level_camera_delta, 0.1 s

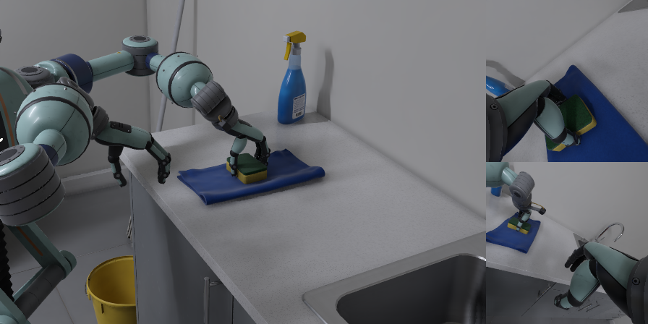R -179 644 1162, 17 98 3, 97 -18 15, 60, tips 15 9 124, 21 85 125, 4 84 125, -12 85 122. L 39 778 1464, 0 100 0, -89 0 -46, 58, tips 15 -7 125, 21 -81 127, 4 -80 126, -13 -77 123. Camera 807, 1 46 89, 100 -3 0

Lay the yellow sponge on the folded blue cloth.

R500500500500500500501t500500500i500501500m500500500r500500500 L500501500500500500533t499515499i500481499m500480499r500477498
